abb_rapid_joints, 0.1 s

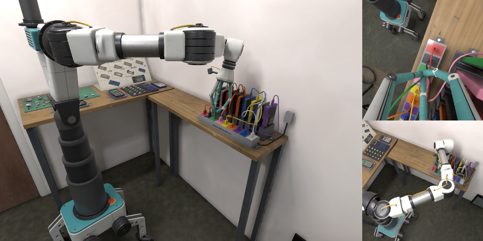R joints 94 51 -99 85 103 -93 46, 576 -353 937, -24 6 -97, 95 -22 -24, 0, tips 0 -3 201, 5 3 201, -7 6 200. Torso joints 379. Base. Camera -151 -924 1358, 58 66 -47, 75 -66 0
MoveAbsJ [94.3,50.9,-99.3,85.1,102.5,-92.7,46.4], vmax, fine, tool0;
g_MoveTo 0.0;
Set_thumb [0.0,-3.1,200.7];
Set_index [5.4,3.1,200.7];
Set_middle [-6.5,6.3,200.0];
Set_torso [378.7];
Set_base [0.0,0.0,0.0];

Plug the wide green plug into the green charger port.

MoveAbsJ [94.5,53.8,-99.3,89.9,100.7,-89.5,54.1], vmax, fine, tool0;
g_MoveTo 7.2;
Set_thumb [0.0,10.7,195.0];
Set_index [-9.6,-5.6,194.2];
Set_middle [6.5,-4.3,194.5];
Set_base [0.1,0.0,0.0];
